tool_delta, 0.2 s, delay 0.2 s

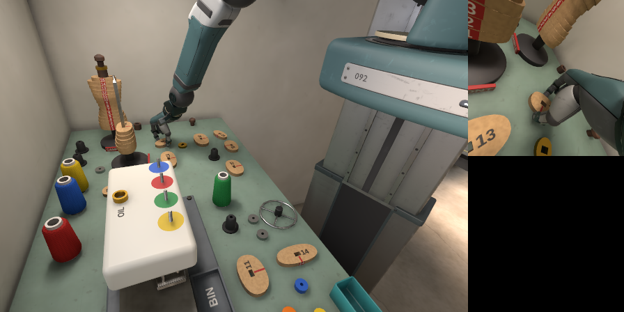R -240 462 787, 3 100 4, -81 0 59, 24, tips 15 19 124, 15 72 125, 6 44 65. Base. Camera 478, 4 54 84, 100 -7 0

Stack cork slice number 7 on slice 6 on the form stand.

R501499500491466456485t500506499i501494499m500500500 B500500500
